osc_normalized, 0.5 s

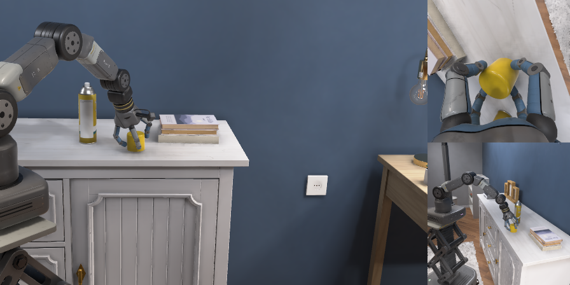R 601 121 927, 45 9 -89, -75 57 -33, 57, tips 0 -35 123, 35 0 123, 0 35 124, -35 0 123. Camera -658 -1117 1462, 77 57 -29, 61 -79 5

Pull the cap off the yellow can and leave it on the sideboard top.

[0.083, 0.071, -0.043, 0.000, 0.000, 0.000, 0.33, 0.000, 0.000, 0.000, 0.000, 0.000, 0.000, 0.000, 0.000, 0.000, 0.000, 0.000, 0.000]
